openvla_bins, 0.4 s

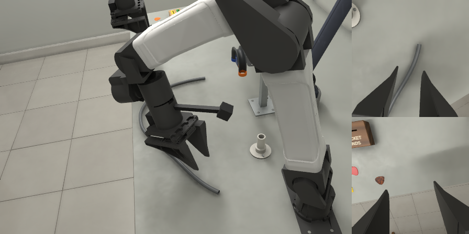R -90 -280 996, 17 71 68, 10 67 -73, 75. L 50 87 645, 33 82 47, -58 57 -58, 40. Camera 570, -13 -73 -67

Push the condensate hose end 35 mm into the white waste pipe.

128 128 128 128 128 128 255 130 139 137 126 162 142 136
